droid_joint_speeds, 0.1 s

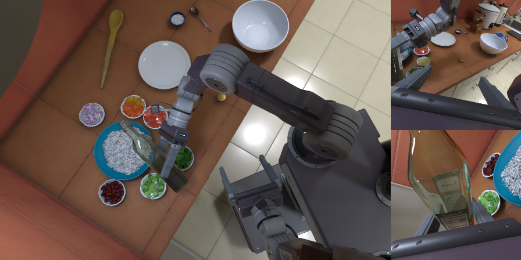R joints 50 73 93 79 73 68, 475 -301 154, 66 68 -32, 25 -60 -76, 62. L joints -40 42 133 122 55 5, 250 -207 224, -8 -84 -54, -100 10 0, 110. Torso joints 866. Camera 422 -152 1144, -9 -22 -97, -92 38 0

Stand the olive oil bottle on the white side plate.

[0.42, -0.40, 0.39, 0.14, -0.43, -0.91, 0.53, 0.01, 0.00, -0.01, -0.01, 0.00, 0.01, 0.00, 0.000]
